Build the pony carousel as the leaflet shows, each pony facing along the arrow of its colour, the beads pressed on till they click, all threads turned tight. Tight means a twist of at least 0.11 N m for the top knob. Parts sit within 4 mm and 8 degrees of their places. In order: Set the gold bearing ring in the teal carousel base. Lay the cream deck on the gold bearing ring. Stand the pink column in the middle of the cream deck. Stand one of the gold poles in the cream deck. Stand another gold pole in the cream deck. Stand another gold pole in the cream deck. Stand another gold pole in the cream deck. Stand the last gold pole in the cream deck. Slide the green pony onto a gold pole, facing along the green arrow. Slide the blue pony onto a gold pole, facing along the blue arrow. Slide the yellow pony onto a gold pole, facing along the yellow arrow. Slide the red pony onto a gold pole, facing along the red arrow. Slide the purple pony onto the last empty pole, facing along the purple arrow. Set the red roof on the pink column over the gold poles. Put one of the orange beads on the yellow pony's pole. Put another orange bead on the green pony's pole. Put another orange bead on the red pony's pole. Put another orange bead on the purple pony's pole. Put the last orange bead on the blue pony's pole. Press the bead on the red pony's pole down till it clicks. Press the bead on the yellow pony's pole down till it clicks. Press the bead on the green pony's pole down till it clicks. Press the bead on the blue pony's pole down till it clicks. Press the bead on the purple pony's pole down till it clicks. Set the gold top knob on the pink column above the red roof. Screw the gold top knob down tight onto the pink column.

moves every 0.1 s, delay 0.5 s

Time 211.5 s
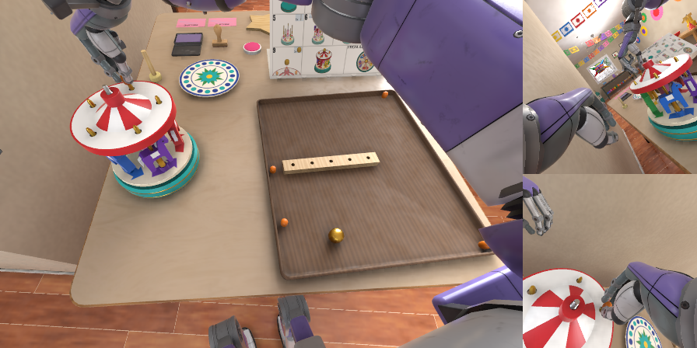C560 R432565342500600501412500548007t515532624i524552625m506556625r490543556e526519314 L384574298509587549485550415010t515466625i521440626m504441625r488440622e385525184 E482559

R500499500t500506499i499497499m500497499
Rt500502500i500499500m500499500
Rt500499500i500501500m500501500
Ri500501500m500501500
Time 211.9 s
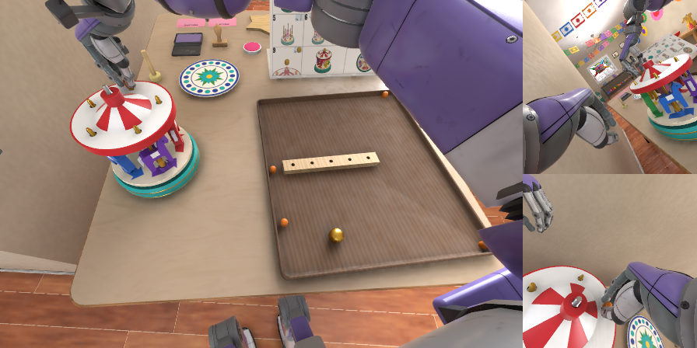C560 R432567342500600501412500548007t515532624i524552625m506556625r490543556e526520314 L384574298509587549485550415010t515466625i521440626m504441625r488440622e385525184 E482559

Rt500498500i500502500m500502500
Rt500498500i500503500m500502500
Rt500495500i500507500m500507500r500499501
Rt501493500i500511500m500505499r500499503
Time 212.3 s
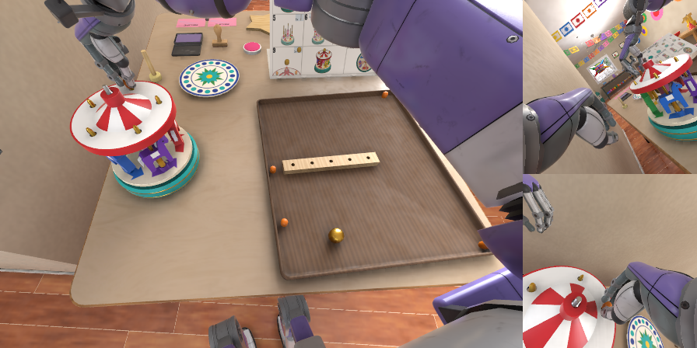C560 R432567342500600501412500548009t515531624i524553626m506557626r490543556e526520314 L384574298509587549485550415010t515466625i521440626m504441625r488440622e385525184 E482559

Rt500490501i499516502m500503498
Rt500481502i499526503m499485482r500499503
Rt500474501i496532500m500482466r500498504
Rt500472498i493530496m501485458r500498506
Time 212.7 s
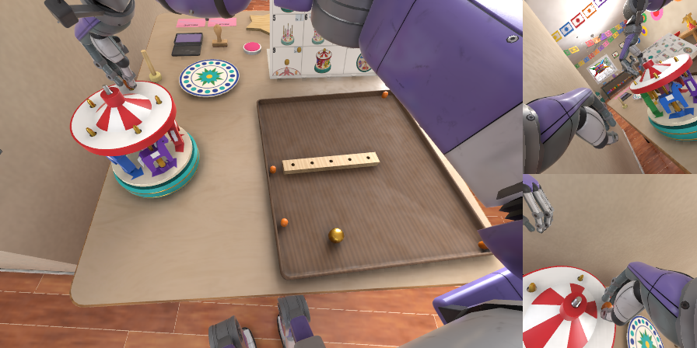C560 R432567342500600501412500548015t515528624i524557626m506560626r490543556e526520314 L384574298509587549485550415010t515466625i521440626m504441625r488440622e385525184 E482559

Rt500480496i494519495m501495470r500499505
Ri495509497m500500486
Rm500500495r500500502
Rr500500501
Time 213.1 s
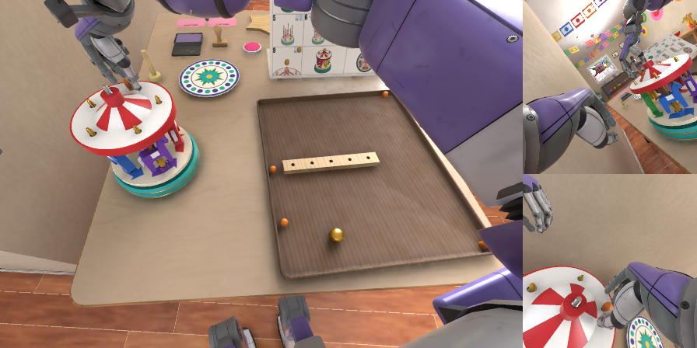C560 R432567342500600501412500548045t515507627i522587629m505548605r490541560e526520314 L384574298509587549485550415010t515466625i521440626m504441625r488440622e385525184 E482559

R502497501t500509501i500496501
R508488503500503500500t500515502i500491502e507488501
R516483505500507500500t500517501i500488501
R528489508500513500500t500514500i500486500
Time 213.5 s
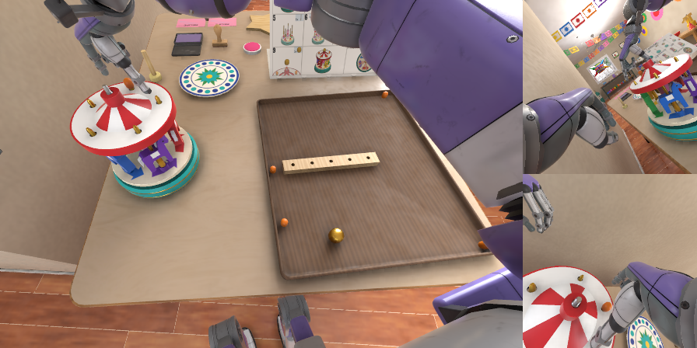C560 R432567342500600501412500548072t515488623i515606623m506544575r490540566e526520314 L384574298509587549485550415010t515466625i521440626m504441625r488440622e385525184 E482559

R537500511500517500500t500512500i500488500
R543508514500519500500t500513500i500487500
R544511514499519500500t500513500i500487500
R544513514499520499500i500488500e531498502
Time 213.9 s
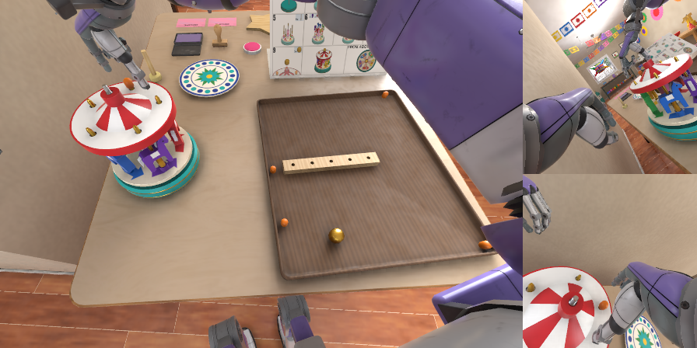C560 R435563343500600501415499552054t515502624i515597625m506543575r490540566e529516314 L384574298509587549485550415010t515466625i521440626m504441625r488440622e385525184 E482559

R544513513500520499500t501500500i500498500e529498500
R544512514500520500500t500497500i500500501e529500500
R545513514500520500500t500502500i500496500e528503499
R544512514500519499500t500503499i500495499m500500499r500500499e525503498
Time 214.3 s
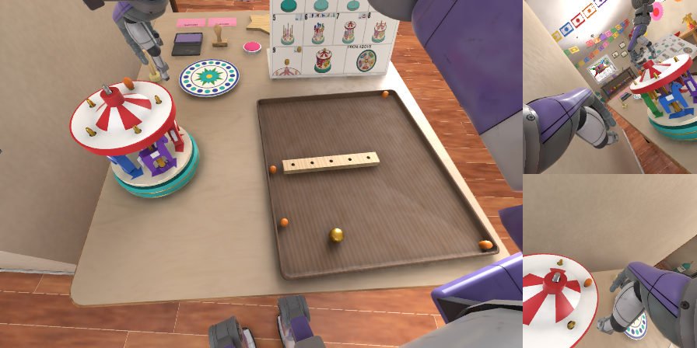C560 R452565348500600501431499572029t515518624i515579625m506543575r490540566e543515317 L384574298509587549485550415010t515466625i521440626m504441625r488440622e385525184 E482559

R544513513499520499500t500501500i500498499m500501500r501500500e525503497
R543513513499520500500t500500501i500499500r501500500
R544513514500520500500t500504500i500495500m500500499r500500499
R544513514500519499500t501509499i501491499m500500497r499500497
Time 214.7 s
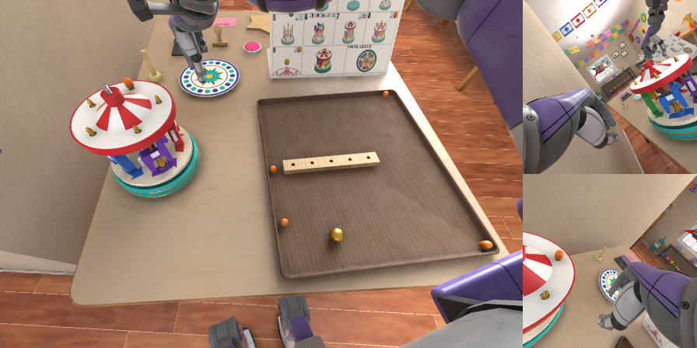C560 R470570354500600501455499589025t515519624i515575626m506543574r490540566e555515317 L384574298509587549485550415010t515466625i521440626m504441625r488440622e385525184 E482559

R544513513500519499500t500501500i499500500m500500501r499500500e521504495
R545513514500520500500m500500502e519503495
R544512514500520500500i499504501r500500502
R543512514500520499500
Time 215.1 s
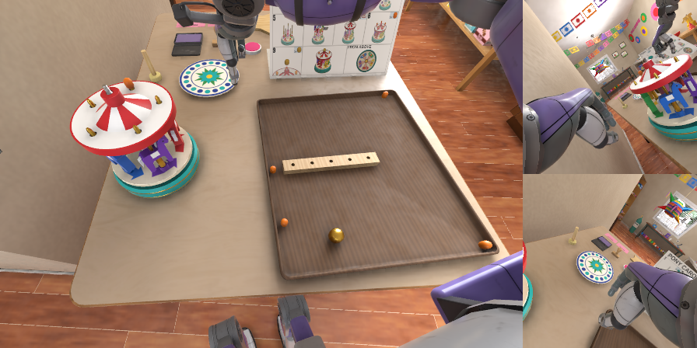C560 R488576360500600500482500598021t515522625i515571625m506544574r491540566e566517316 L384574298509587549485550415010t515466625i521440626m504441625r488440622e385525184 E482559

R545513514500520499500
R544513513500520500500e514506495
R544512513500520500500e512504495
R544512514500520500500e510505496
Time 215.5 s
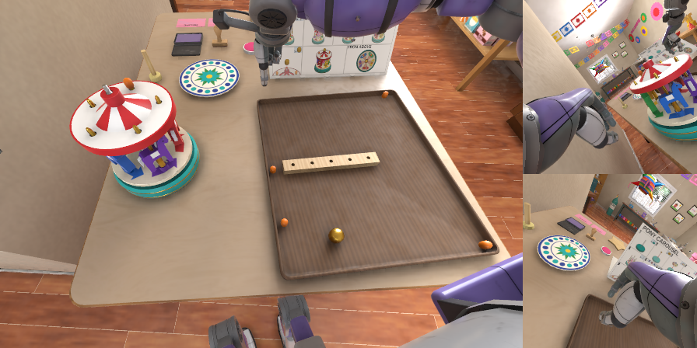C560 R507581366500600500510500599019t515524625i515571625m506543574r490540566e574519314 L384574298509587549485550415010t515466625i521440626m504441625r488440622e385525184 E482559

R544514514500520500500e509505496
R544513513500519499500
R544512514500520499500
R545513514500520500500
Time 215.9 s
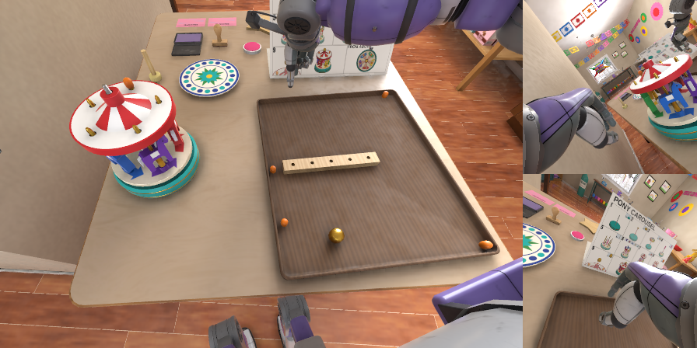C560 R525586372500600500538500592019t515523625i515571626m506543574r490540566e580522312 L384574298509587549485550415010t515466625i521440626m504441625r488440622e385525184 E482559

R544512514501520500500
R544513513501520499500
R544513513500520499500e496507502
R544513514500520500500e494506502
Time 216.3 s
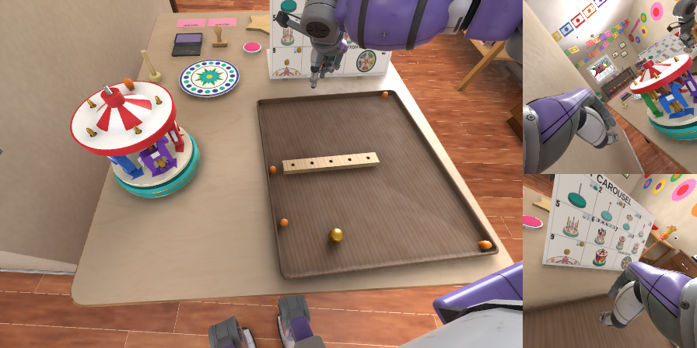C560 R544592378500600499563500578019t515523625i515571626m506543574r490540566e583525311 L384575298509587549485550415010t515466625i521440626m504441625r488440622e385525184 E482559

R543511514501519500500e491508504
R541511513501518500500e488510505
R537511511500516499500
R528508508500513499500
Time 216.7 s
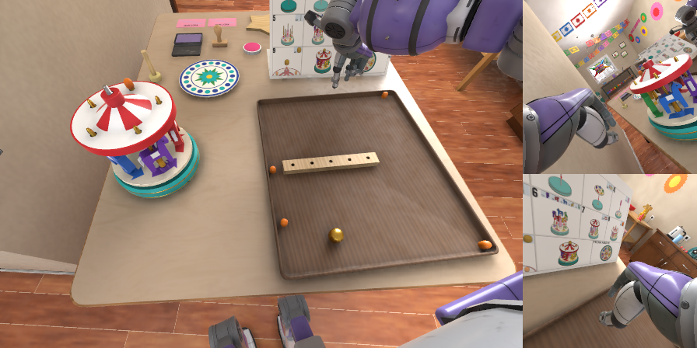C560 R562597384500600500583500556019t515523625i515571626m506543574r490540566e583528310 L384574298509587549485550415010t515466625i521440626m504441625r488440622e385525184 E482559

R520505506501509500500
R510503503501504500500
hold
R500500500500500499500
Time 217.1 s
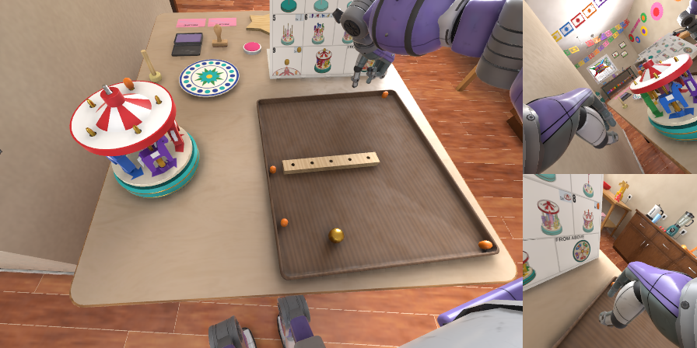C560 R579602390500600500594500533019t515523625i515571626m506543574r490540566e578532312 L384574298509587549485550415010t515466625i521440626m504441625r488440622e385525184 E482559

R500500500
hold
B499499500
B498493499
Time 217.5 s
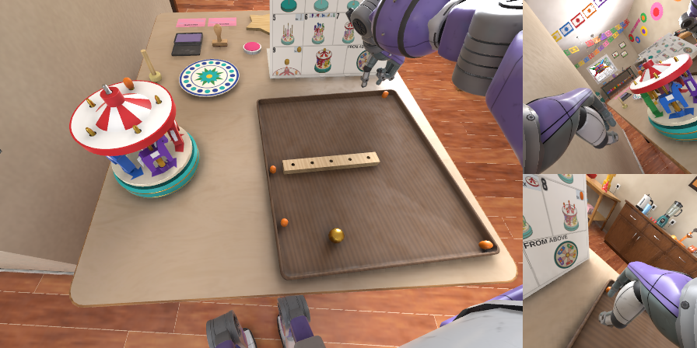C560 R584603391500600500597500525019t515523625i515571626m506543574r490540566e575535313 L384574298509587549485550415010t515466625i521440626m504441625r488440622e385525184 E482559

B497485499
B496477498
B495473498
B494473498
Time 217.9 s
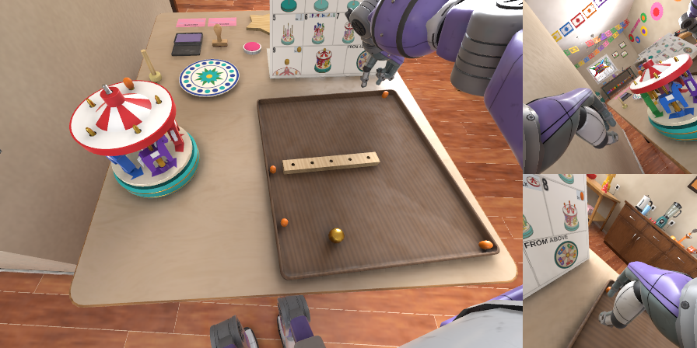C560 R584603391500600500597500525019t515523625i515571626m506543574r490540566e575535313 L384574298509587549485550415010t515466625i521440626m504441625r488440622e385525184 E482559

B495476499
B497484499
hold
hold
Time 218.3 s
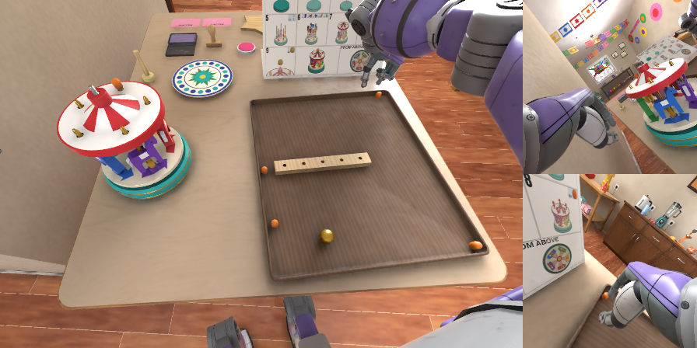C560 R584603391500600500597500525019t515523625i515571626m506543574r490540566e575535313 L384574298509587549485550415010t515466625i521440626m504441625r488440622e385525184 E482559

hold
hold
hold
hold
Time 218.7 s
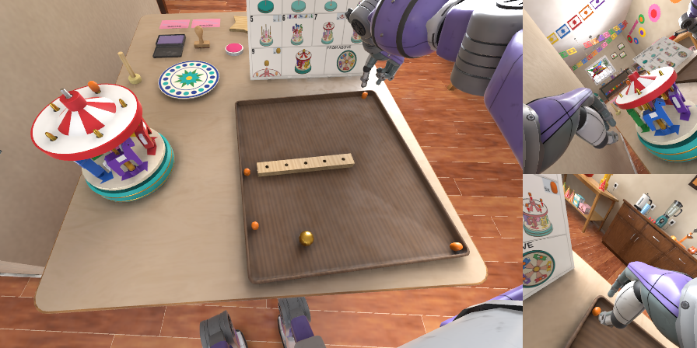C560 R584603391500600500597500525019t515523625i515571626m506543574r490540566e574535313 L383574298509587549484550415010t515466625i521440626m504441625r488440622e384525184 E482559

hold
R500505500
R500511500
R500513500
